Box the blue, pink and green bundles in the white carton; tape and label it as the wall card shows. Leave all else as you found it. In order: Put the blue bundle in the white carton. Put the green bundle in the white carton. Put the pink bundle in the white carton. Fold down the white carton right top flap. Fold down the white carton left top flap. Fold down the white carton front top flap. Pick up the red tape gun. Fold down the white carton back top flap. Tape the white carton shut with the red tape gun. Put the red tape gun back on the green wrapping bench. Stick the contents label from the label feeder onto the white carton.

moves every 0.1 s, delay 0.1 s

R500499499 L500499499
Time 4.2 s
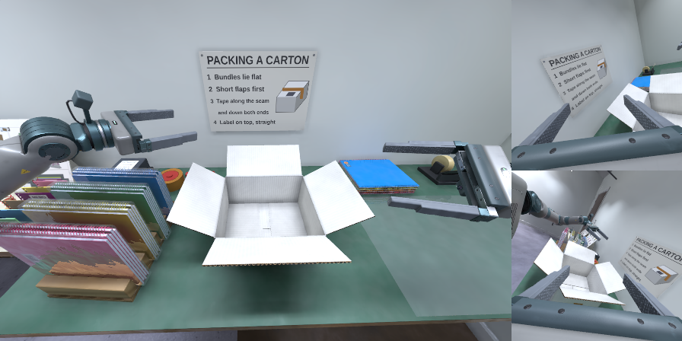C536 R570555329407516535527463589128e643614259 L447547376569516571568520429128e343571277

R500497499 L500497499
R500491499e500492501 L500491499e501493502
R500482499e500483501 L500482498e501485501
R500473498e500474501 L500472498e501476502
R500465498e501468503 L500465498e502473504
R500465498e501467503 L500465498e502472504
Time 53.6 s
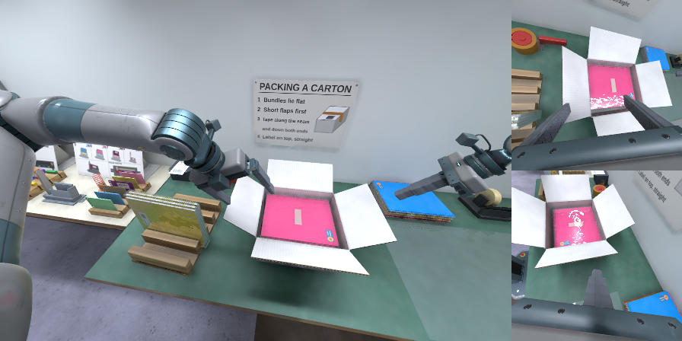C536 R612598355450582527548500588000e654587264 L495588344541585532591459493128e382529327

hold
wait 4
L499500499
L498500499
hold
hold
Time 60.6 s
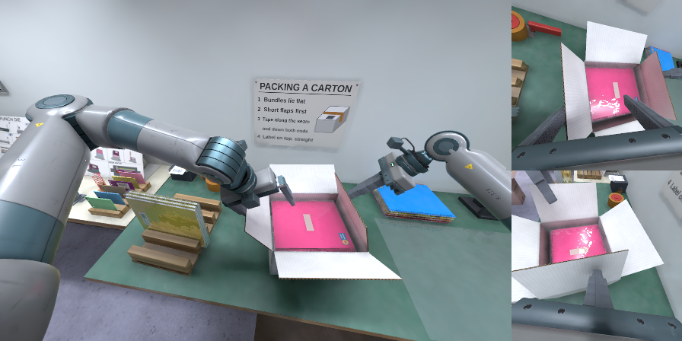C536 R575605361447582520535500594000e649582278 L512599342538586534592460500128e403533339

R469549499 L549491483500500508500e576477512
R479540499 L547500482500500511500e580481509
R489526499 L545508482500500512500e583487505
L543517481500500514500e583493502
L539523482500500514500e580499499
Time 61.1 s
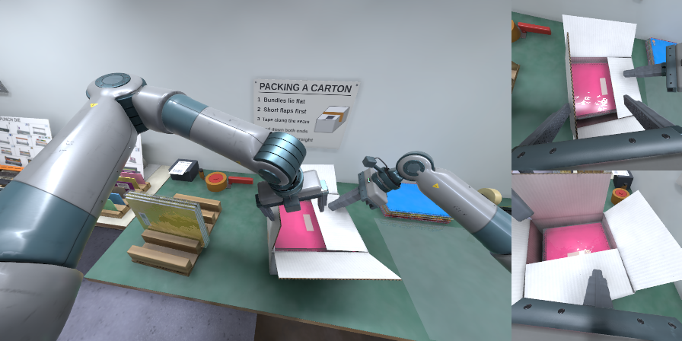C536 R566619361446582520535500594000e645591279 L530599336526590534596472500128e432524344

L532528484500500513500
L525532486500500512500
L519535489500500511500
R499498499500499499540 L516538490500500510500
R499483499501495497540 L514539491500500510500
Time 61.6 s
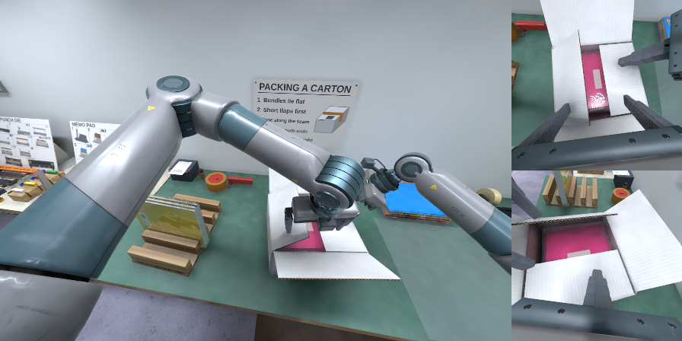C536 R565620361446582520535500594000e644591279 L542610331509594534600490499128e459525344

R501466502501491494540 L513538492500500509500
R502457511502488491540 L509528494
R504456523503486489540 L505516495
R505461537503485489540 L501508497
R506466547503485489533
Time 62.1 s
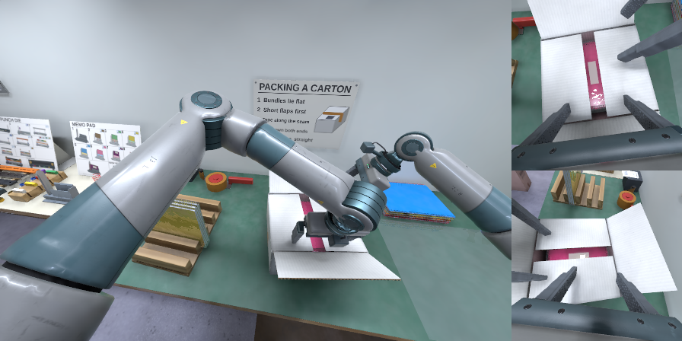C536 R566608365451586516523495597109e642584287 L546620329500594535600500499128e473532342

R507470553502485489500
R508473556503486489500
R506481558503489491500
R505489557502492493500
R503496542
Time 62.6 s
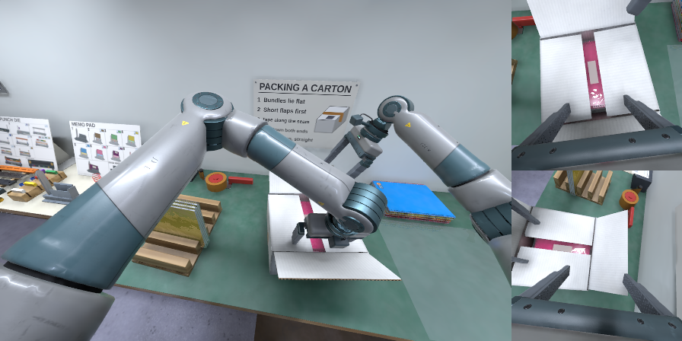C536 R569598385460591510503491600128e628571305 L546621329500594535600500499128e474532342

R502498525
hold
hold
hold
hold
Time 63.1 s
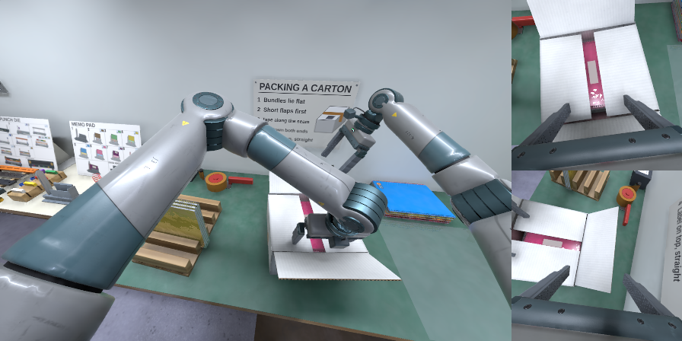C536 R569598394462592509500490600128e620566312 L546621329500594535600500500128e474532342

hold
hold
R498499499
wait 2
R499516498499500500500
R499532495498500500500
R499541491497500500500
R499536486496500500500
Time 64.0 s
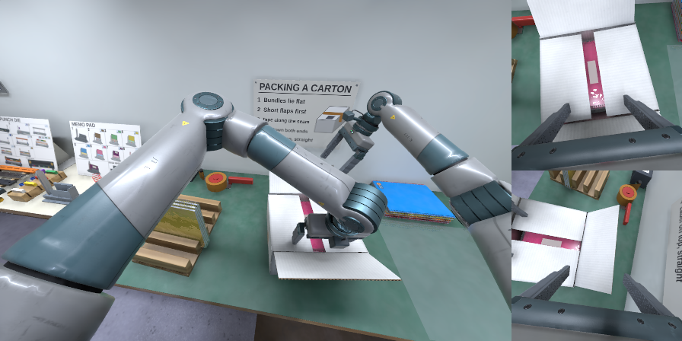C536 R569601394463592509500491600128e620568312 L546621329500594535600500500128e474532342

R499517477495500500500
R499498469494500500484
R499484462493500500500
R499481454492500500500
R498485448490500500500e520491486
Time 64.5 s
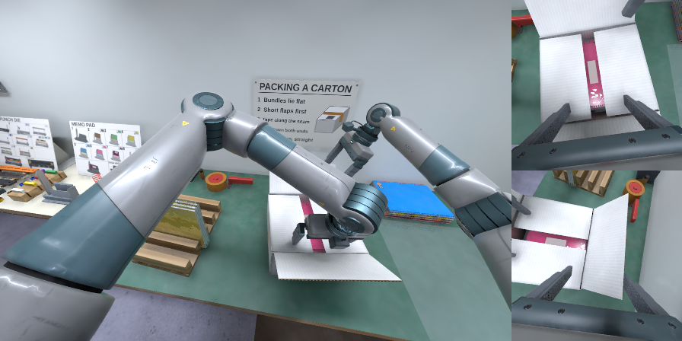C536 R569606387462593505501495600115e624572308 L546621328500594534600500499128e474532341

R498484448491500500477e521489485
R498491449492500500500e523493481
R498499451494500500490
R498511456497500501500
R498522462499499500500
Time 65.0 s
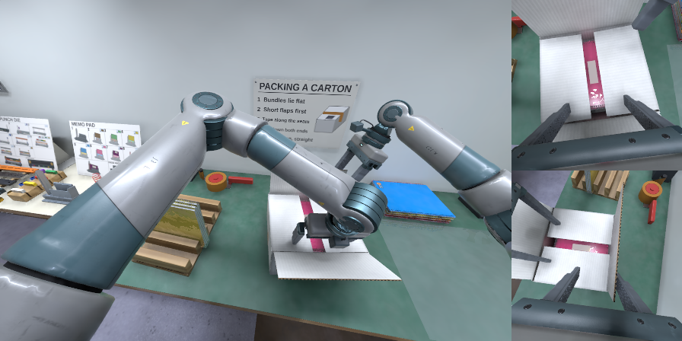C536 R569602368463593496501505600081e633569301 L546621329500594534600500499128e474532342

R498530470501499500500
R498536478503500500500
R498539483503500500500
R499539486504500500500
R499530490
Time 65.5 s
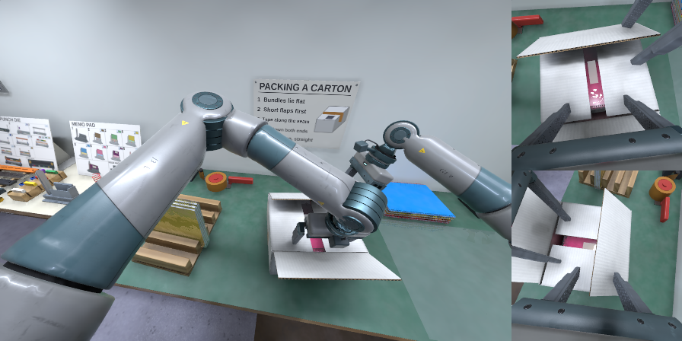C536 R569612357463593498501502600080e640576293 L546621329500594535600500500128e474532342

hold
hold
R499504498
hold
hold
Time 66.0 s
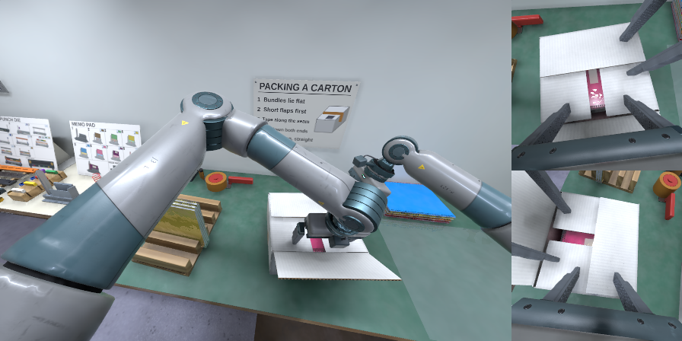C536 R569619355463593501501499600081e642580288 L546621329500594534600500499128e474532342

hold
R499478499 L499478500e496485498
R499455499499500500470 L498456499e492470495
R498440500498503501500 L497439497500503500500
R497441500496507501500 L494437493500507500500
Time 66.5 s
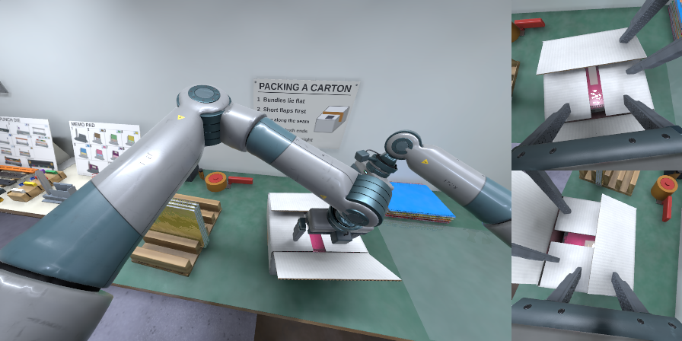C536 R569612355463593501501500600057e642578289 L546614329500594534600500499128e473529341

R494454503493513502500 L491447487500515500500
R493469506490519503500 L488460482500521500500
R492483508487525503500 L486471477500527500500
R491491509486528504500 L485476474501530499500
R491494509486529504500 L484479472501532499500
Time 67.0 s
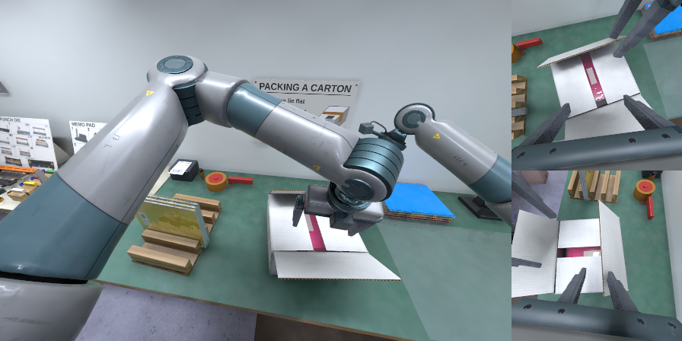C536 R567598357460592499522511597051e640570294 L543597323508594533597500477128e465517340

R491496509486530504500 L483480471501533499500
R491496509486530504500 L483481470500533500500
R491496510486530504500 L483481470500533500500
R491496510486530504500 L483481470500533500500e468498503
R491496510486530504500 L483481469500533499500e468498502
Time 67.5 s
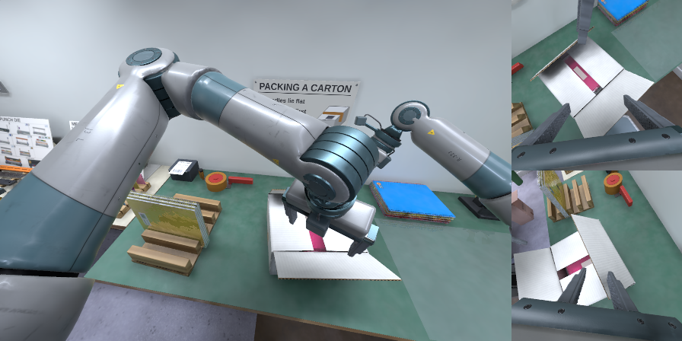C536 R564597361454589498555530578051e638569296 L537589313523593528578500438128e454514341

R490496510486530504500 L482481469500533499500
R490496510485530504500 L482481469500533499500
R490496510485530504500 L482481469500533500500
R491497510486530504500 L482481469500533500500
R492497510486530504500 L481482468500533500500
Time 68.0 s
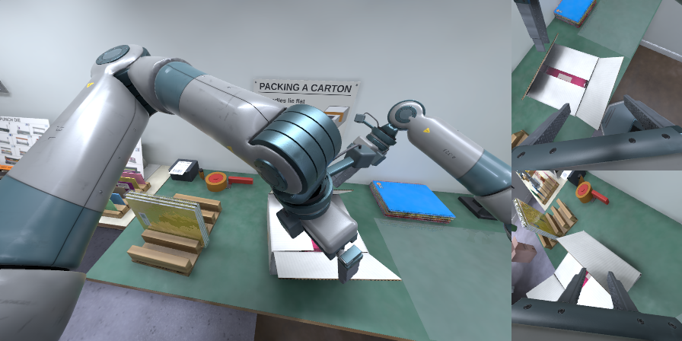C536 R561596365449586500578546543051e637569298 L531582301533593516544500410128e443513341

R492496510486530504500 L481482468500533499500
R492496510486530504500 L481482468500533499500
R491496510486530504500 L481482470500532499500
R491496511486530504500 L486487477500524500500
R491496511486530504500 L491492486
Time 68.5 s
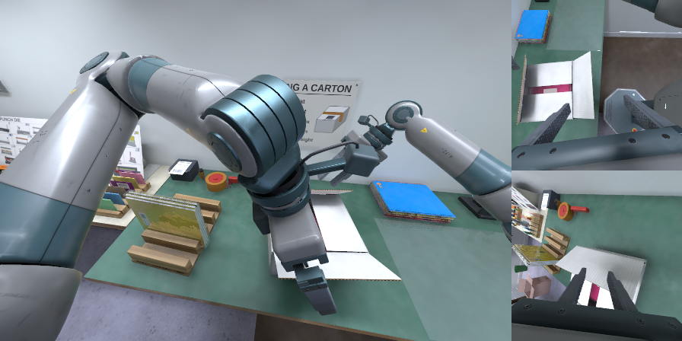C536 R558595369446584505584554500051e636568298 L525575290538593501502500400128e435516342

R491496511486530504500
R492497510486530504500
R492497510486530504500
R492497510486530504500
R492497511486530504500
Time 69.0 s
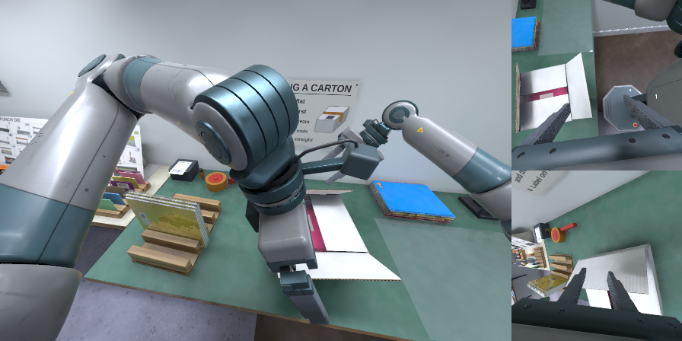C536 R555594373445583511573554458051e636568299 L523574287537593498494500400128e433517342

R492496511486530504500
R492496511485530505500
R492496511486530505500
R493497510486530504500 L499499499
R493497510486530504500
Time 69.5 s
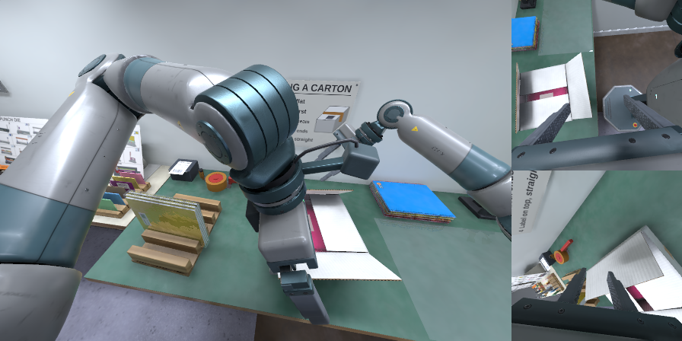C536 R553593378446582516546546424051e634566301 L523574287537593498494500400128e433517342

R493497510485530504500
R493497510485530504500
R493497511486530504500
R492497510486530504500
R493497510486530504500
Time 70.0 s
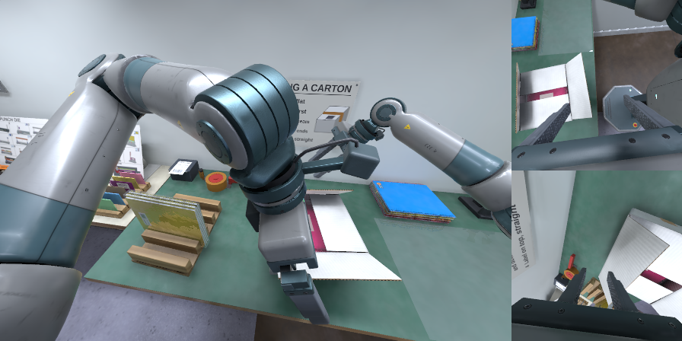C536 R550592382449583521510530405051e632564303 L523574287537593498494500400128e433517342

R493497510486530504500
R493497510486530504500
R493497510486530504500
R493497510485530504500
R494497509486528504500
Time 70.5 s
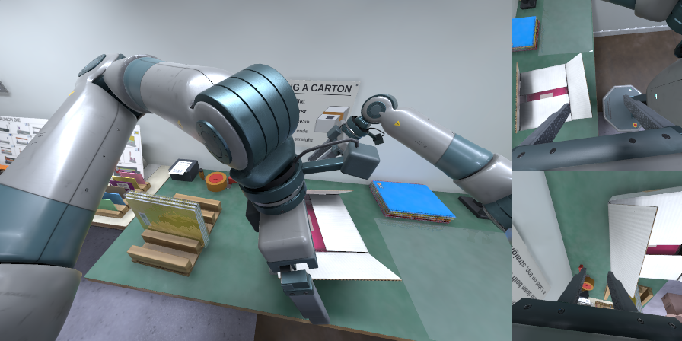C536 R548591386454585525470511405051e629561306 L523574287537593498494500400128e433516342

R495498507490521503500
hold
hold
hold
hold
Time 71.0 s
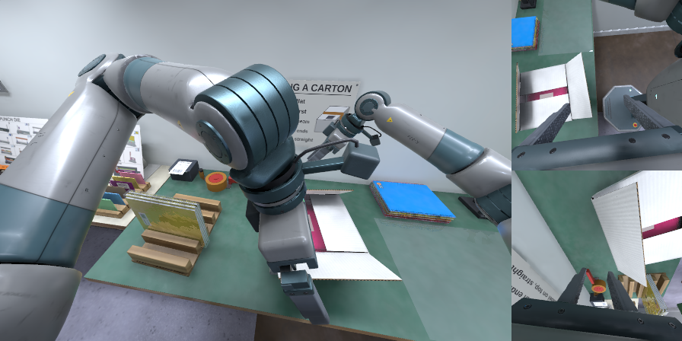C536 R547591389457586525450500413051e626559309 L523574287537593498494500400128e433516342

hold
B500500501
B502501509
B505502523
R498499499 B509504540
B512506554
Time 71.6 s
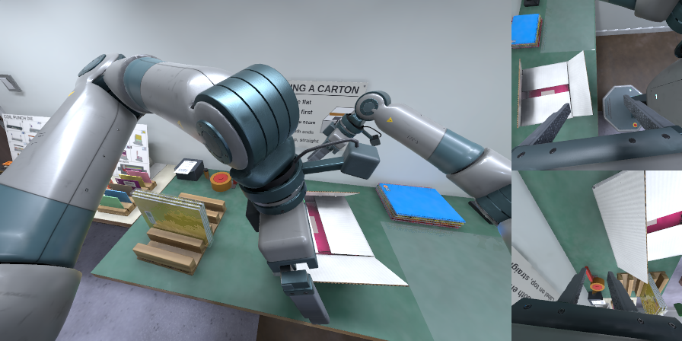C536 R546591389456586525450500413051e627559307 L523574288537593498494500400128e434517343

B514508565
B515508571
B515508573
B514507569
B512507561
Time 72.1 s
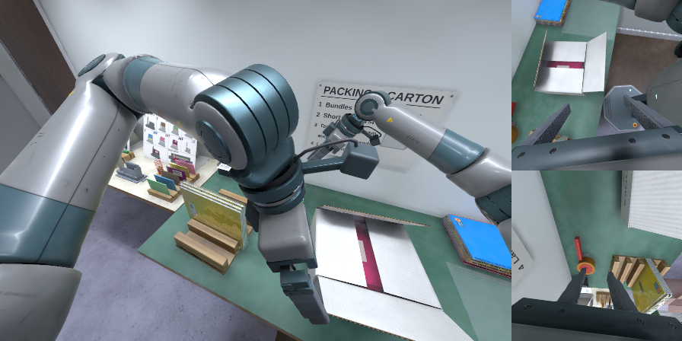C536 R547591388457586525450500413051e629559304 L523574287537593498494500400128e437516342

B510505549
B507504535
B504502518
hold
hold
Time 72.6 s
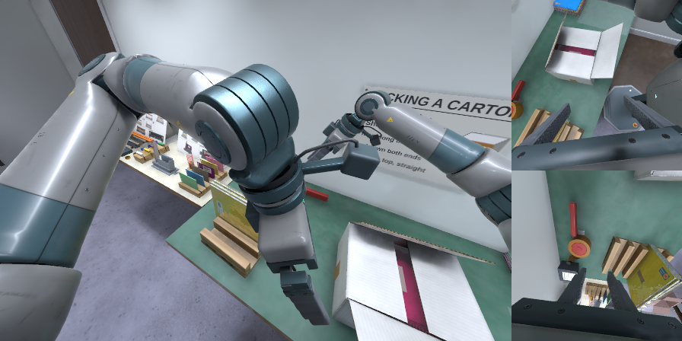C536 R547591388457587525450500413051e627559308 L524574287538593497494500400128e434516341

hold
hold
hold
hold
hold
